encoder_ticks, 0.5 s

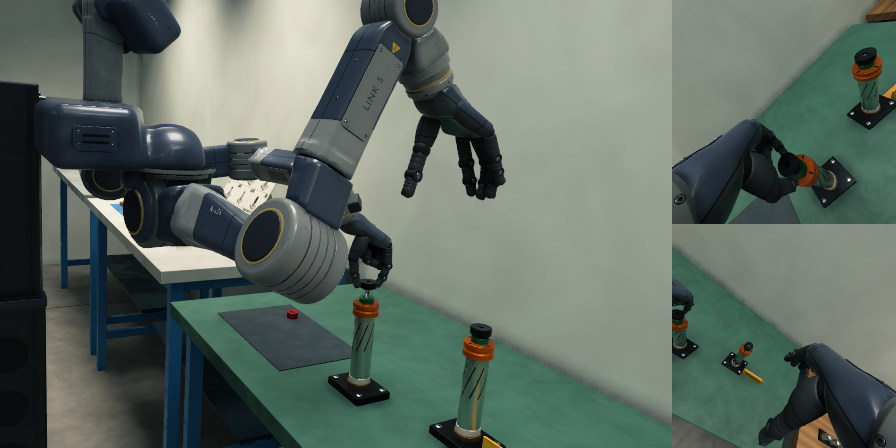R joints 80 95 -28 84 85 -116 3, 374 -460 463, 0 0 -100, 100 0 0, 96, tips 15 -12 123, 21 106 124, 4 106 125, -13 107 122, -28 104 102. L joints -6 97 -90 77 61 -82 76, 504 -138 230, 0 0 -100, -99 17 0, 17, tips 15 -24 124, 15 -68 125, 7 -44 63, -10 -42 56, -22 -42 51. Torso joints 578. Base. Camera -160 -1034 549, 53 83 -19, 85 -53 8
2959,3130,1735,3001,3015,732,2084,96,15,-12,123,21,106,124,4,106,125,-13,107,122,-28,104,102,1977,3151,1027,2926,2741,1116,2912,17,15,-24,124,15,-68,125,7,-44,63,-10,-42,56,-22,-42,51,578,0,0,2048

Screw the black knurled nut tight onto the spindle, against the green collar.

2959,3130,1735,3001,3014,732,2084,96,15,-12,123,21,106,124,4,106,125,-13,107,122,-28,104,102,1977,3137,1020,2928,2728,1124,2919,2,16,-41,120,18,-52,121,7,-44,63,-11,-42,56,-21,-41,52,578,0,0,2048
